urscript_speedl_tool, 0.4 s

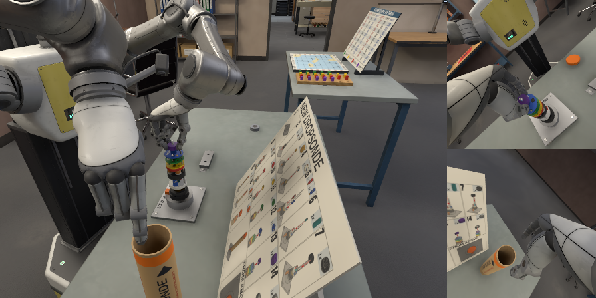R -118 253 267, 1 100 0, 32 0 -95, 48, tips 11 7 134, 16 95 135, 7 47 80, -11 43 71. L -139 357 618, 0 100 -1, 94 -1 -34, 18, tips 16 -34 133, 26 -68 135, 6 -67 134, -11 -44 65. Base. Camera 566, -1 52 86, 100 1 0

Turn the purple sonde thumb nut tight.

speedl(in_tool([0.000, -0.001, 0.000, 0.00, 0.00, 0.00]), a=5) # right
rq_move(137) # right
set_thumb([0.000, 0.000, 0.000]) # right
set_index([0.000, 0.000, 0.000]) # right
set_middle([0.000, 0.000, 0.000]) # right
set_ring([0.000, 0.000, 0.000]) # right
speedl(in_tool([0.000, 0.000, 0.000, 0.00, 0.00, 0.93]), a=5) # left
rq_move(206) # left
set_thumb([-0.005, 0.066, 0.024]) # left
set_index([0.007, -0.039, 0.013]) # left
set_middle([0.001, -0.033, 0.013]) # left
set_ring([0.000, 0.000, 0.005]) # left
set_base([0.000, 0.000, 0.000])
